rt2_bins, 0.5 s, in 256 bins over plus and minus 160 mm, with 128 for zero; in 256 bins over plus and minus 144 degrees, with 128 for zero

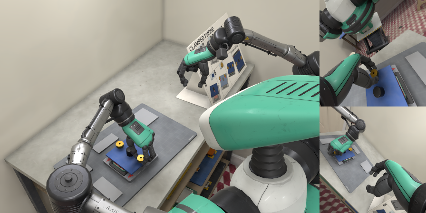R 468 -160 250, 1 0 -100, 84 54 1, 34, tips 15 22 124, 24 71 125, 6 72 125, -10 41 66, -21 39 60. L 458 81 63, 0 -1 -100, 96 29 -1, 21, tips 16 -29 125, 24 -64 125, 6 -65 125, -10 -42 56, -22 -42 51. Base. Camera -58 425 795, 59 -49 -64, -65 -76 -1

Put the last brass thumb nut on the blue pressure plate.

0 128 128 128 128 128 128 165 128 128 128 128 128 128 128 128 128 128 128 128 128 128 128 129 127 128 128 128 78 240 128 128 128 128 128 128 128 128 128 128 128 128 128 128 128 128 128 128
